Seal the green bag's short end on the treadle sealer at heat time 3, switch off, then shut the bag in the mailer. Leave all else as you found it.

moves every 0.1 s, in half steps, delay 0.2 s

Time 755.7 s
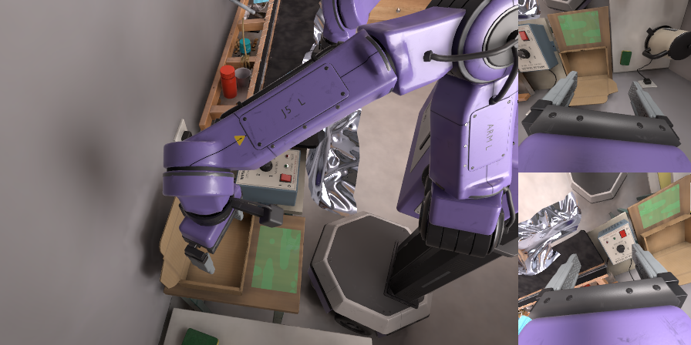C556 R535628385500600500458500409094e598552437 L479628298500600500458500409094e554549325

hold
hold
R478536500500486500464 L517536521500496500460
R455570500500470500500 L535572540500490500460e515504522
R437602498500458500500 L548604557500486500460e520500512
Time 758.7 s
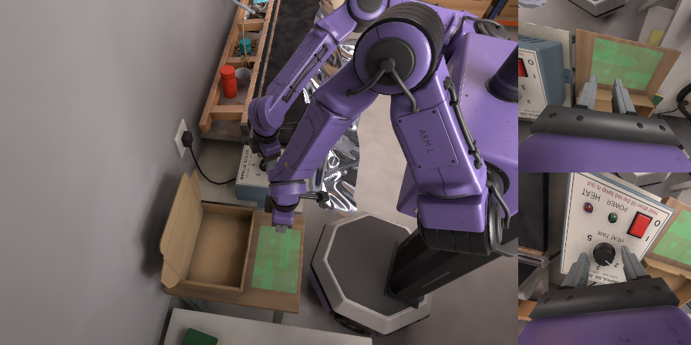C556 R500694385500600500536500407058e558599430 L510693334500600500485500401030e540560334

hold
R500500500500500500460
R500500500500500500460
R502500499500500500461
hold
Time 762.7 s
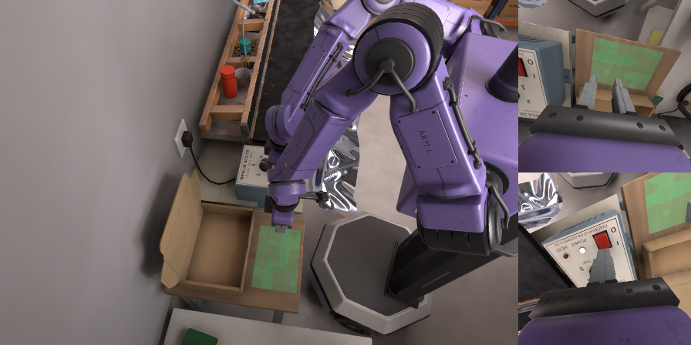C556 R510687376499600500468500405000e562584425 L509693334500600500485500401030e540560334

R470458612502500506500e531484570
R471466610502500506500e530490566
R480476581
R490486547
hold
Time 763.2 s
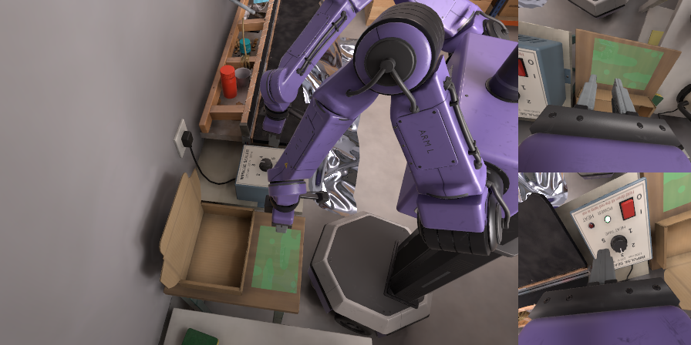C556 R505678394496600501468500405000e567580435 L509693334500600500485500401030e540560334

hold
hold
hold
R483490541502490510500 L498546501
R469482581502482516500 L498592501
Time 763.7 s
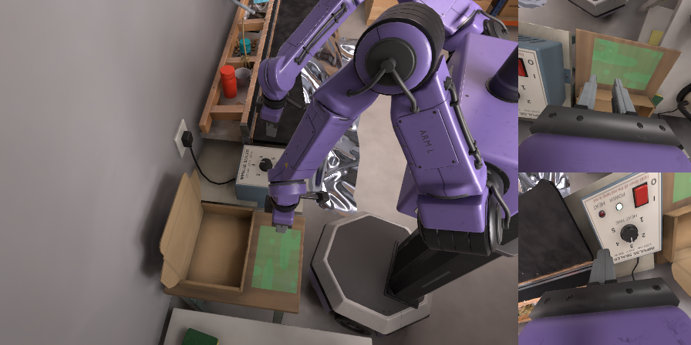C556 R504676400495600501468500405000e568580438 L510693334500600500485500401030e540560334

R455474616502474523500e539504575 L498632501
R451472628503470525500e545512583 L496640501
R450470633502468527500 L497614499
R450470633503468529500 L499578498
R450468633504468528500 L501544497
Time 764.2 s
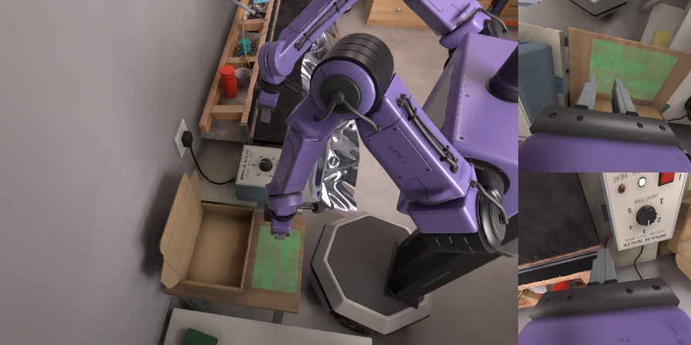C556 R497672417483599501482498402000e575581451 L509712335501600500485500401030e521576332

R450468633504468528500 L502526499
R450470633504468526500e545544566 L500518500
R453470627504470526500e540548560 L500514500
R468480594503478520500 L500510500
R481488557502488512500
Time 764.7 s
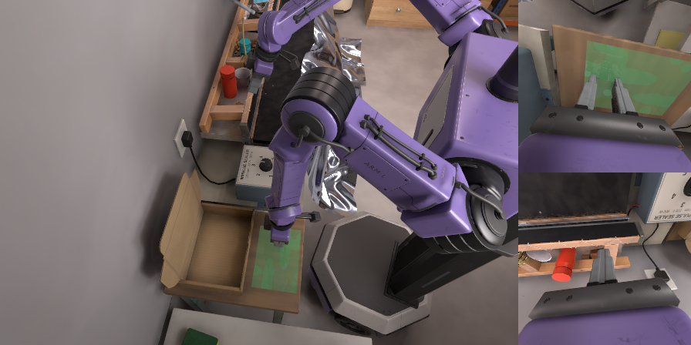C556 R489666440467594498502498400000e583586462 L509720334500600500485500401030e517582331

hold
hold
hold
L500508500500500500497
hold
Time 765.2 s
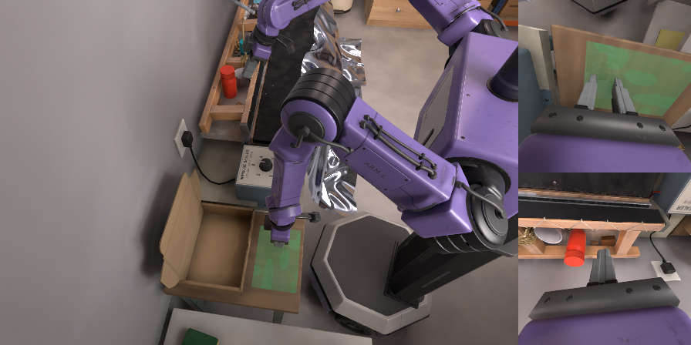C556 R485664452460591495511500401000e586590467 L509720334500600500485500401030e517582331

L500508500500500500497
hold
L500508500500500500497
hold
L500508500500500500497
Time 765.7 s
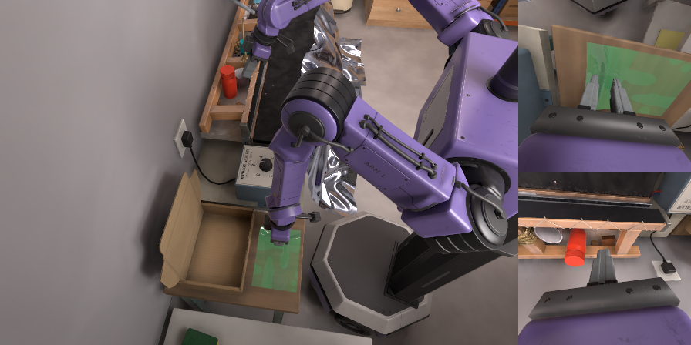C556 R485664452459591495511500401000e586590467 L509720334500600500485500401022e517582331

hold
L500508500500500500497
hold
L500508500500500500497
hold
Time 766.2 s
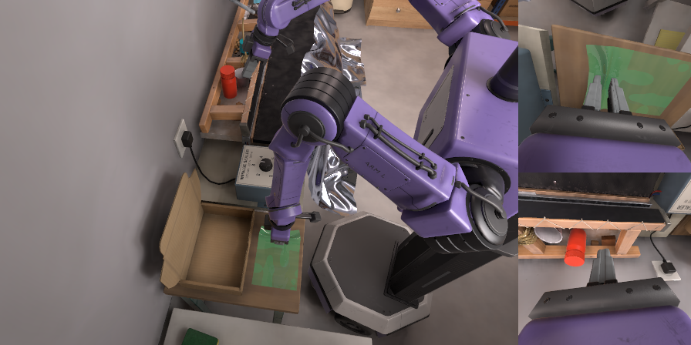C556 R485664452459591495511500401000e586590467 L509720334500600500485500401017e517582331

L500508500500500500497
hold
L499508498500500500497
hold
L499508498500500500497
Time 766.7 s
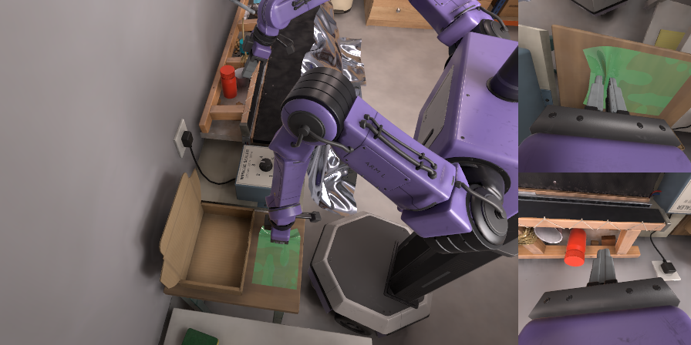C556 R485664452459591495511500401000e586590467 L509720335500600500485500401011e517582331

hold
hold
hold
hold
hold
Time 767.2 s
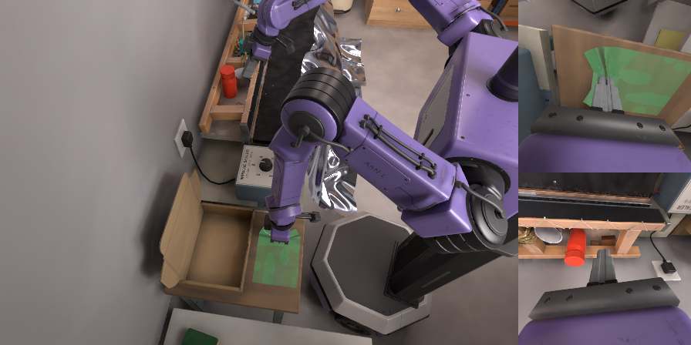C556 R485664452459591495511500401000e586590467 L509720334500600500485500401002e517582331

hold
hold
R497500497
hold
hold
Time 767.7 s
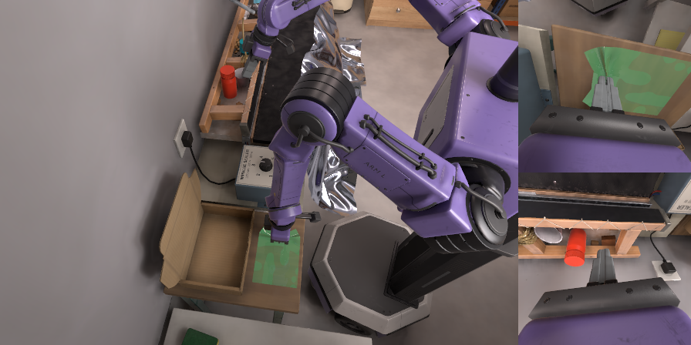C556 R485664452459591495511500401000e586590467 L509720334500600500485500401002e517582331

hold
R497502499
hold
hold
R490506497506486498522
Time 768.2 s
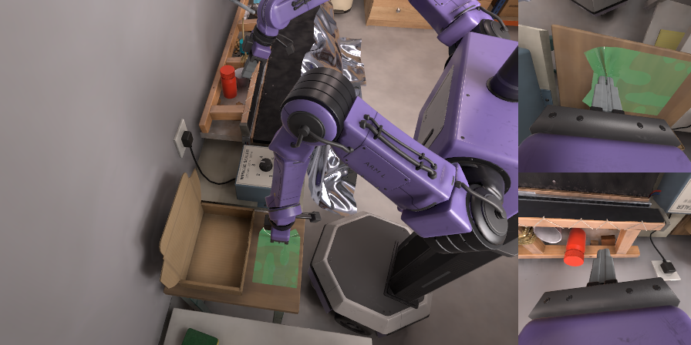C556 R484664451459591495511500401000e586590467 L509720334500600500485500401002e517582331

R483512496512472498500
R476516494518460495500
R474518495520454497500
R474518493520452497500
R474518495520452497500
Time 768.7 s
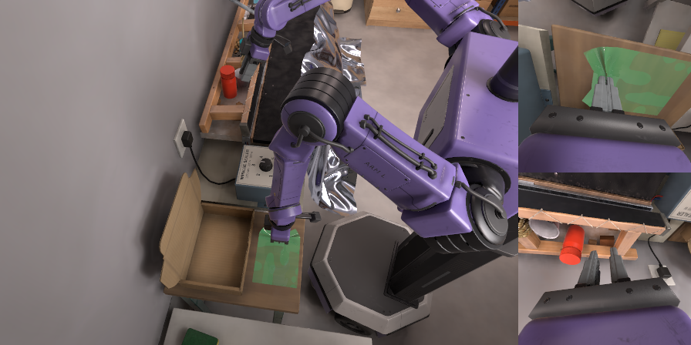C556 R483665451461592495522504403022e584592466 L509720334500600500485500401002e517582331

R474518493520452497500
R474520493519454495500
R474520493519454495500e468532478
R474520493522454496500e468534478
R474518495522452496500e472530477
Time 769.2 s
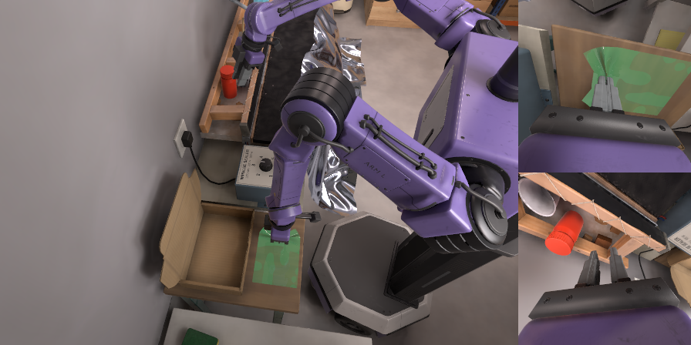C556 R477669450466594496555516418022e576598461 L509720334500600500485500401002e517582331

R474518495520452497500
R474518495520452497500
R474520493520452497500
R472522494520454497500
R472524494520454497500
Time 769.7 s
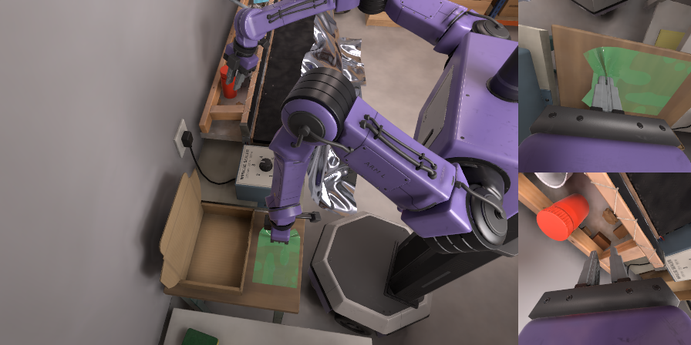C556 R473672449469595498576524440022e572603457 L509720334500600500485500401002e517582331

R470530494520454497500
R469540493520454497500
R467564491518460495500
R465590488514468497500
R468602489510480498500
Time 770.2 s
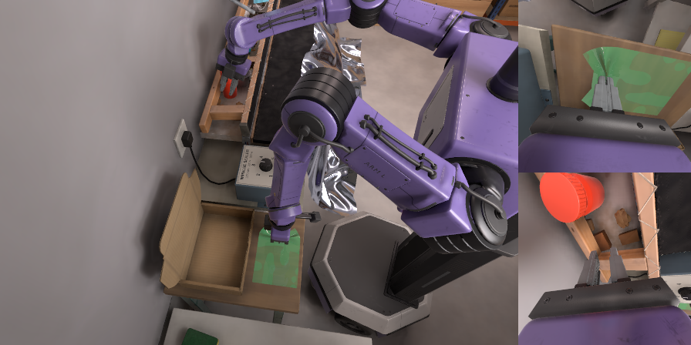C556 R468677448472596502591528470022e565608450 L509720334500600500485500401002e517582331

R475600490
R485574495
R492548497
R496526500
R497518499
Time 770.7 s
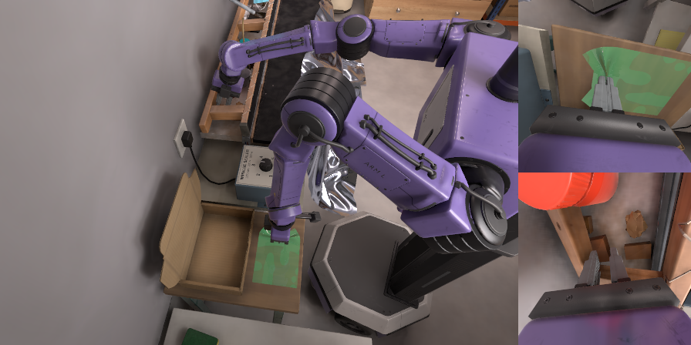C556 R462694446473596504595527486022e559623435 L509720334500600500485500401002e517582331

hold
hold
hold
hold
R506506500498500494500
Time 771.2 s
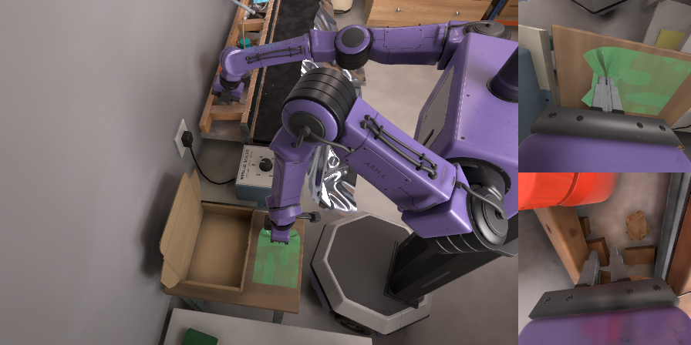C556 R462697446472596504595528486022e558626431 L509720334500600500485500401002e517582331

R515504499499500492500
R522504496498500488500
R526502496499500485500
R528502496499500485500
R526502496499500485500
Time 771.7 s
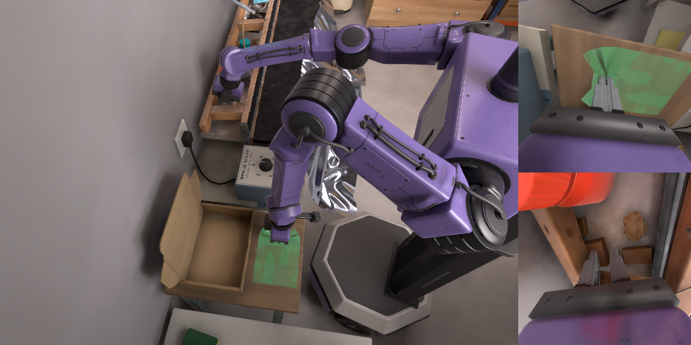C556 R463697446475597504596525485022e558625432 L509720334500600500485500401002e517582331

R520502497
R513500499
R506490500
R502480499
R499478498
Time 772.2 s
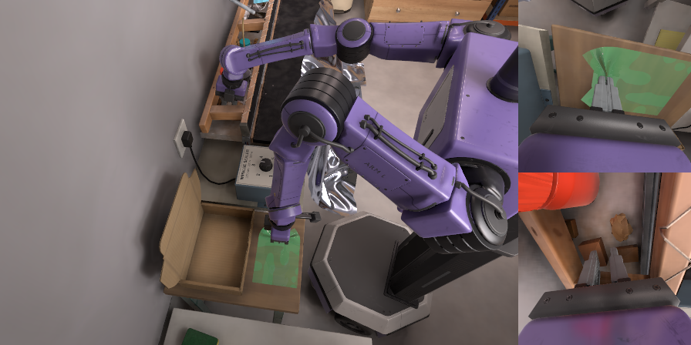C556 R468697445482598503597518485022e559623435 L509720334500600500485500401002e517582331

hold
hold
hold
hold
R497458503500500500497 L500480500
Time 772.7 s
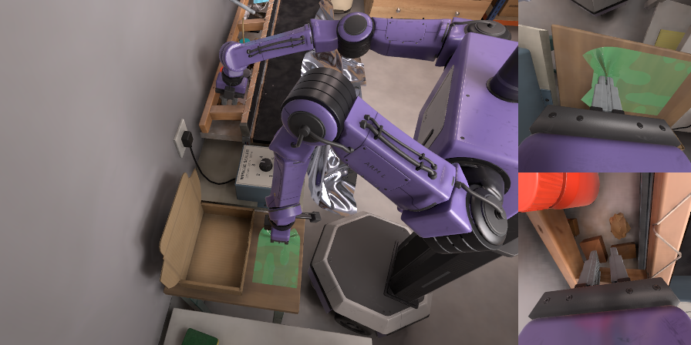C556 R468694445483598503597518485022e559621437 L509720334500600500485500401002e517582331

R496424506500500500496e506462521 L500456500
R496422506e505464519 L500452500
R501450502500500500497 L502464499e518468495
R501478502 Le505486490
R497496499499500498497
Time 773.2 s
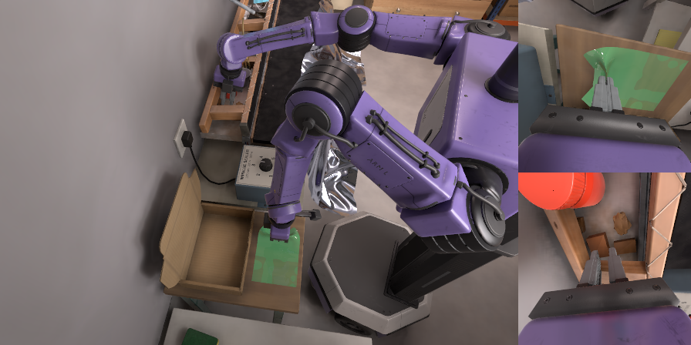C556 R467686446483598503597517485018e560617440 L509716334500600500485500401002e520578332

R497500499 Le495496487
R500500500500500500497
Le492500486
hold
R500500500
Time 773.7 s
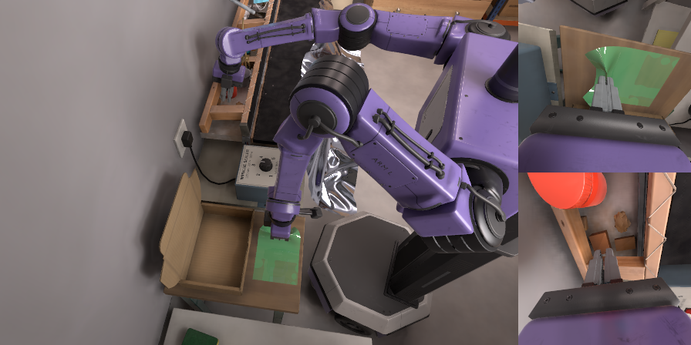C556 R467683446483599503597517485008e560616440 L509714334500600500485500401002e520576329

L498500501e492500486
Le492500484
R502500499500500500505
Le491502482
R500500500500500500497
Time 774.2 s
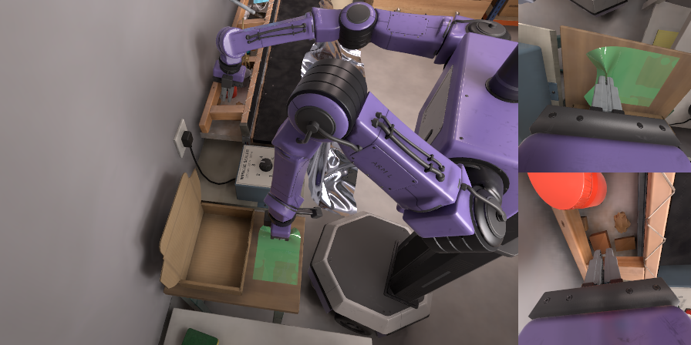C556 R468683446483598503597517485008e560616440 L509714334500600500485500401002e519576328

Le489500476
R501492502498500501497 L500492500
R507460512492502501500 L501458502500504500500e498468439
R516430526485506501497 L498418505501510502500e514440407
R531424542475512501500 L497384510501516502500e531422379
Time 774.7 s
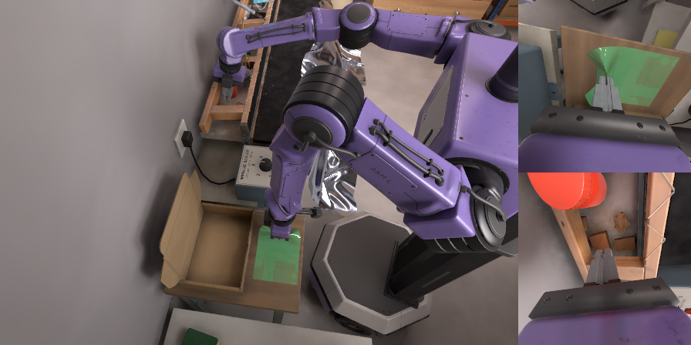C556 R468683446483598503597517485004e560616440 L509714334500600500485500401002e518576324

R544440554466516500500 L494364517500524504500e546420369
R552460562460518501500 L490358530500532504500e551434371
R555476565458518501500 L482358541498538505500e547452381
R555484565458518501500 L471364554498544507500e540468408
R557486564458518501500 L465370565497548510500e531480435
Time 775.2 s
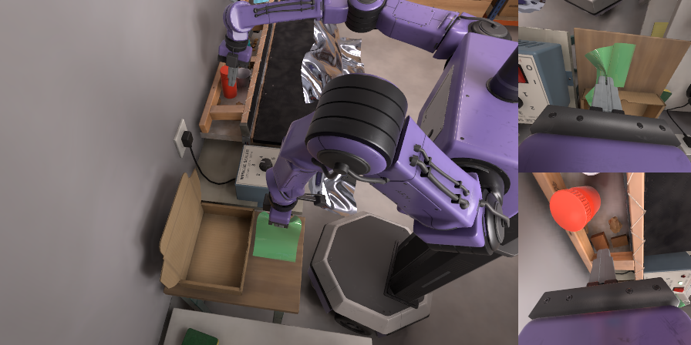C556 R473672454482598488596515475000e567610452 L508693337498600500474500403002e523562303

R557488566456518502500 L460376573497552510500e522486462
R556490566456518502500 L460382580498552511500e515490483
R554498567458518503500 L459392589496552512500e507494508
R549512560462518502500 L461404599497550514500
R534536543473512502500 L462418609495550515500
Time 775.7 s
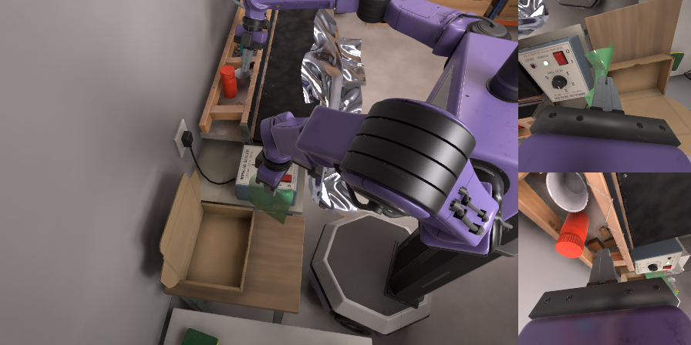C556 R484669466477590463592507460000e578613465 L501668349492600500446496416002e529558290

R518552525483508500500 L464432619494550517500
R506546510 L467446626493548520500
R501530504 L468456634493548522500e490512596
L470464640493548522500e489520601
L471470642492548523500e491528604
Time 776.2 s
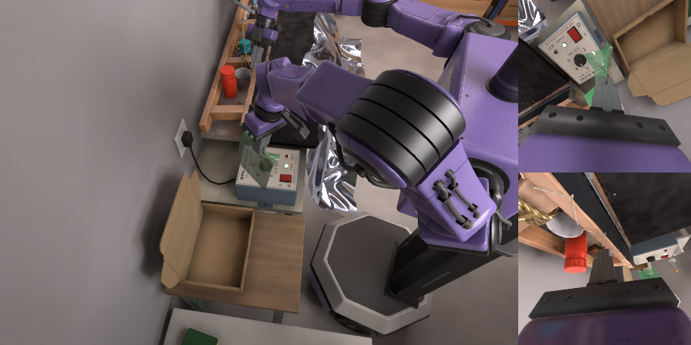C556 R491675474473582450588500452000e582619468 L494652370481598501422486439002e529557300

L470474644490546523500e495534609
L470478644490546523500e497542610
L470484644488546524500e501550613
L469488643488546524500e505560614
L467492643486546525500e510572616
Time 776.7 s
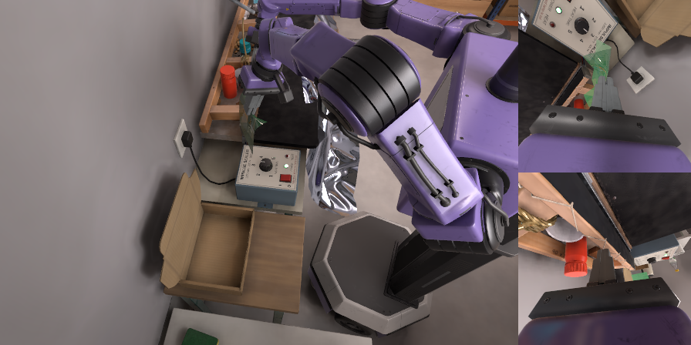C556 R491676474473582450588500452000e581620468 L488646397468595503410470467002e527563321

L467494643486544525500e517586616
L468496645484544525500e524602619
L474504634485542523500e527614610
L498528595489530515500e519592576
L522554552493518505500e509560539
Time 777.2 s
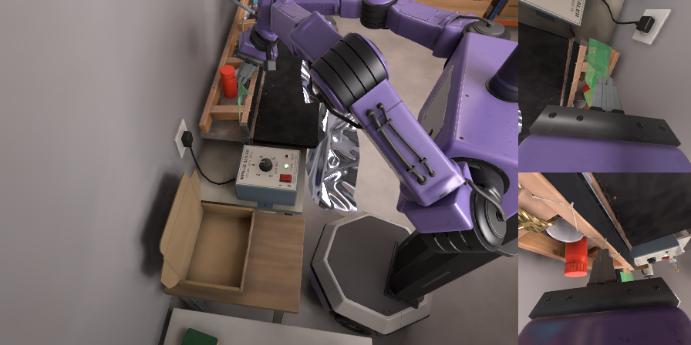C556 R491676474473582450588500452000e581620468 L482644425455589505411455499002e530577343

L539572519497508499500e499530515
L549582505500504494500e490522502
L554586501500500494500e489524498
L556588500499500492500
L557586497499500492500e490526502
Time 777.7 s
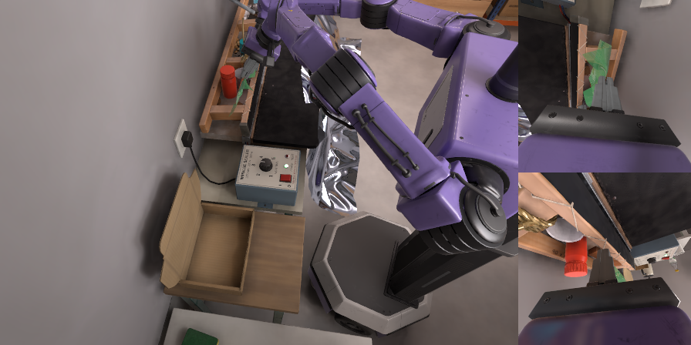C556 R491676474473582450588500452000e581620468 L485653437452587507414452513002e531590353

L555586498499500492500e490532502
L552584497500500494500e489538504
L548582497500500494500e488542502
L544580496e490542502
L537578496e491546504
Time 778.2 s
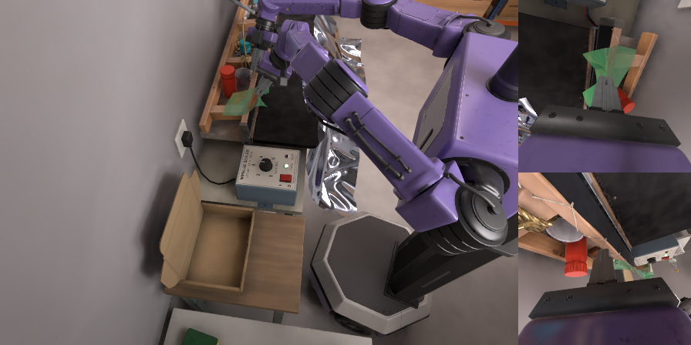C556 R491676474473582450588500452000e581619468 L496670437456590506411456513002e529596354

L535578495e493548503
L535576495e494548502
L535574495e494554502
L535570495e496552501
L536562495e500546504
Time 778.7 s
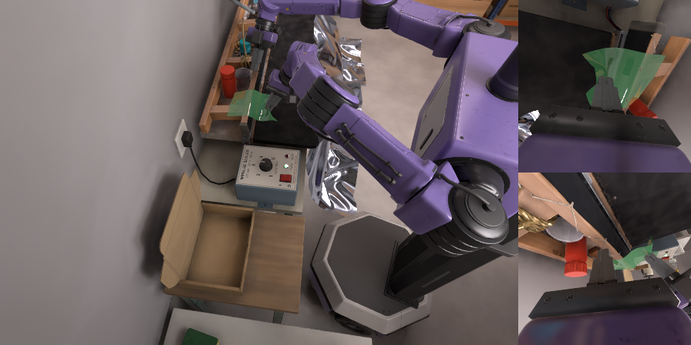C556 R491676474473582450588500452000e581619468 L503686436458591506410458514002e528605355

L538552494e498538501
L542544492e501532502
L542536492e499526498
L538526494e501524502
L535516495e499516496
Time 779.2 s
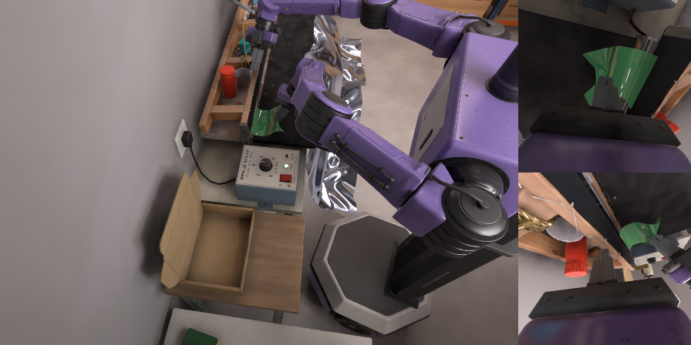C556 R491676474473582450588500452000e581619468 L510697435458591506410458514002e527613355

L532508494e497514497
L528504496e496512495
L520500497
hold
hold
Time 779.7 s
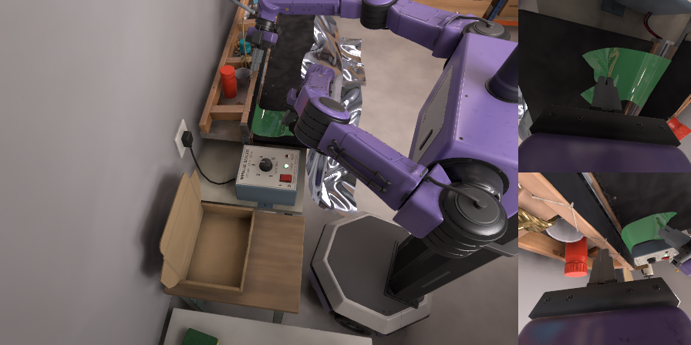C556 R491676474473582450588500452000e581620468 L517701434458591506410458514002e527617355

hold
hold
hold
hold
hold
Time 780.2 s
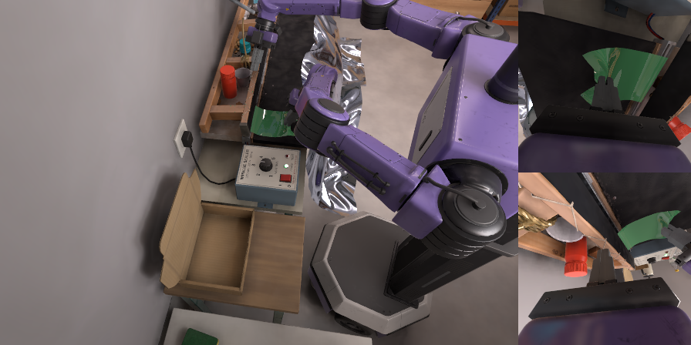C556 R491676474473582450588500452000e582620468 L519701434458591506410458514002e527617355

R503498501
hold
hold
hold
hold
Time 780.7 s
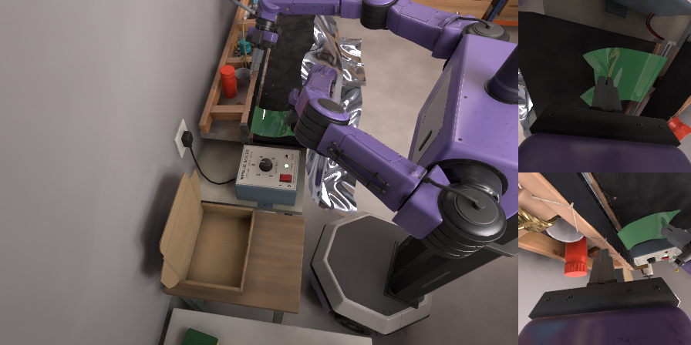C556 R491676474473582450588500452000e582620468 L519701434458591506410458514002e527617355

L494500500501498504500
L486498503504498509500
L480496503504498511500
L478496504503496514500e504504500
L477496502504496516500e503510501
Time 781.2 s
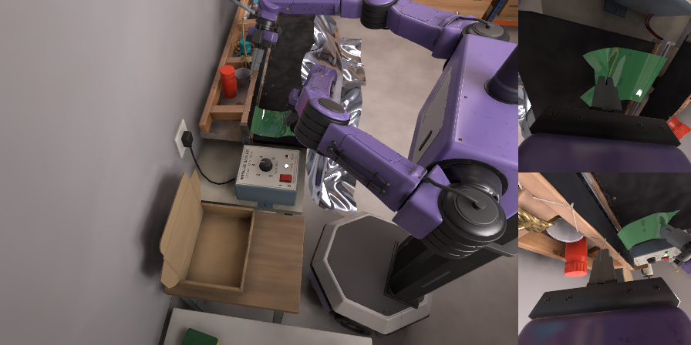C556 R491676475473582450588500452000e582620468 L518701434457590506411456513002e527617355

L479498502503496514500e502514499
L485498501504498511500e497516499
Le497508497
hold
hold
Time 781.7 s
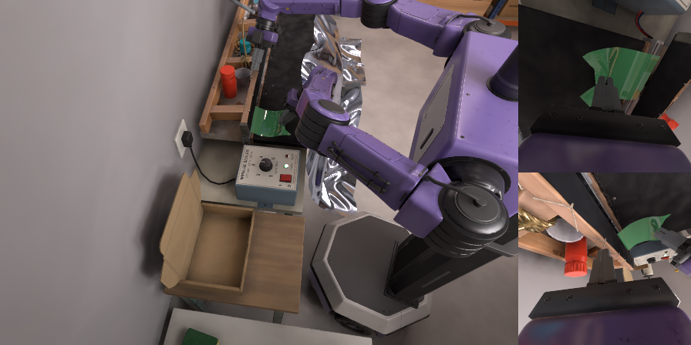C556 R491676475473582450588500452000e582619468 L514700434448585508415448509002e527619355

L500500500500500500500
hold
hold
R500518500
R502534499
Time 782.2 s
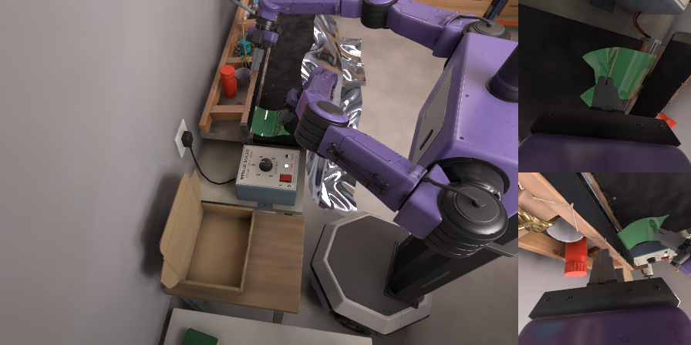C556 R491676475473582450588500452000e582619468 L513700435448585508416447509002e527619355

R504546499
R506546498
R508550499
R510560498
R510562498
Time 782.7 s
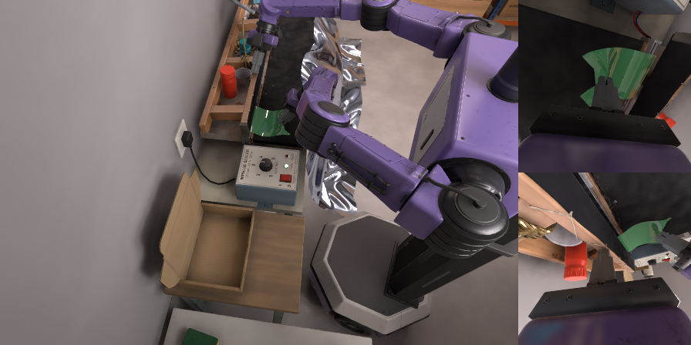C556 R491679474471581449588501452000e581621468 L514700434447585508416447509002e527619355

R508558499
R508550499
R506544498
hold
hold
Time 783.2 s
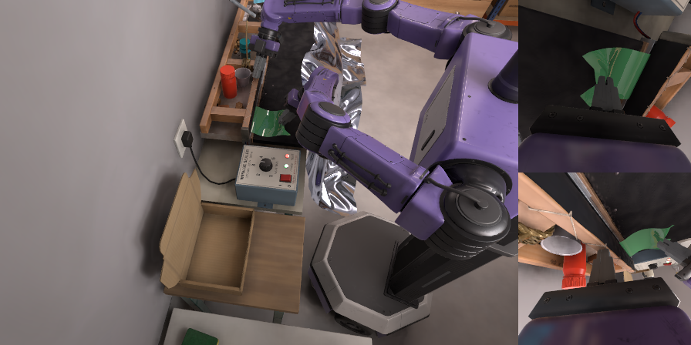C556 R492684474471581449588502452000e582623468 L514700434447585508416447509002e527619355

hold
hold
hold
hold
hold
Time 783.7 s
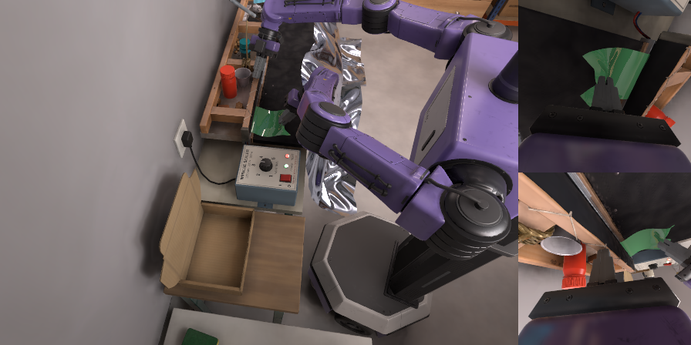C556 R492684474470581449587502452000e582623468 L514700434447585508416447509002e527619355

hold
hold
hold
hold
hold
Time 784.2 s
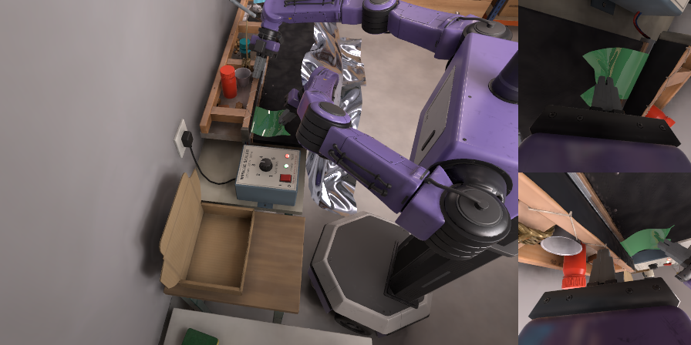C556 R492684474470581449587502452000e582623468 L514700434447585508416447509002e527619355

hold
hold
hold
hold
hold
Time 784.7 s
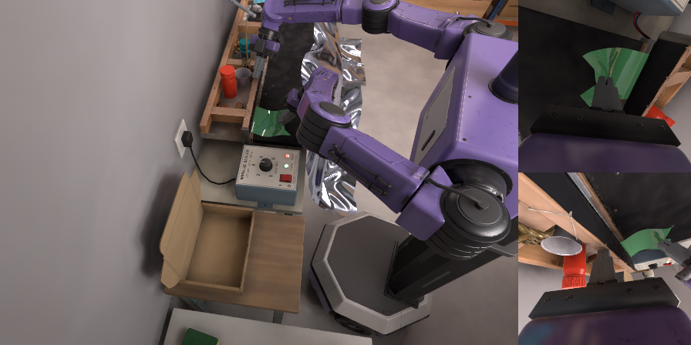C556 R492684474470581449587502452000e582623468 L514700434447585508416447509002e527619355

hold
hold
hold
hold
hold
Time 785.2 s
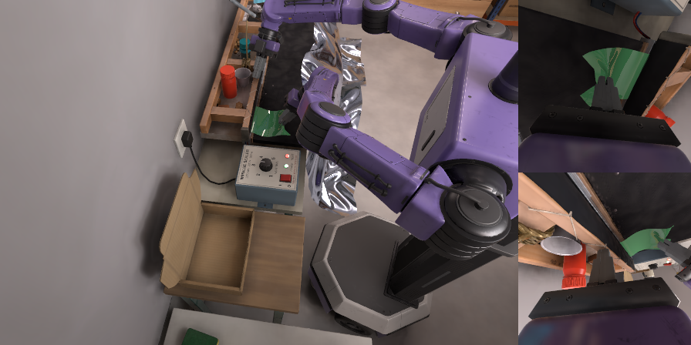C556 R492684474470581449587502452000e582623468 L514700434447585508416447509002e527619355

hold
hold
hold
hold
hold
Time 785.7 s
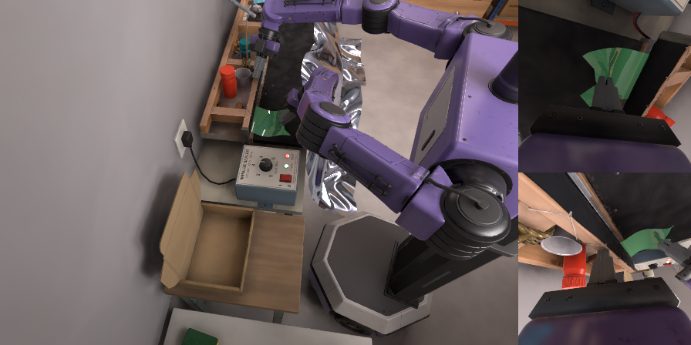C556 R492684474470581449587502452000e582623468 L514700434447585508416447509002e527619355

hold
hold
hold
hold
hold
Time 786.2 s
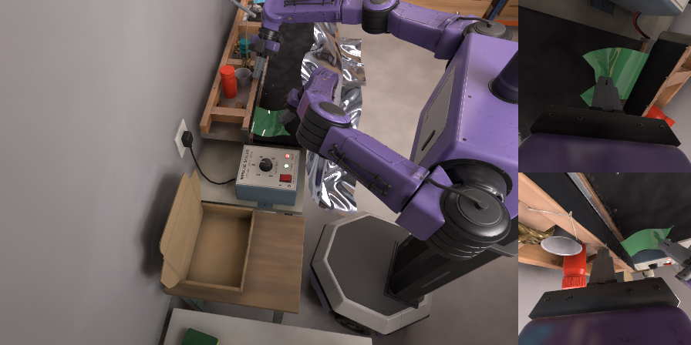C556 R492684474470581449587502452000e582623468 L514700434447585508416447509002e527619355

hold
hold
hold
hold
hold
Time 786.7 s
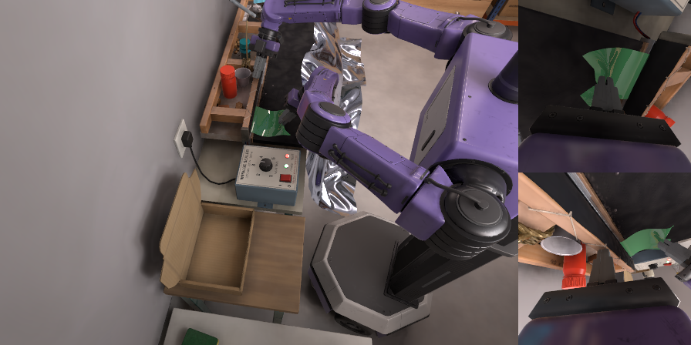C556 R492684474470581449587502452000e582623468 L514700434447585508416447509002e527619355

hold
hold
hold
hold
hold
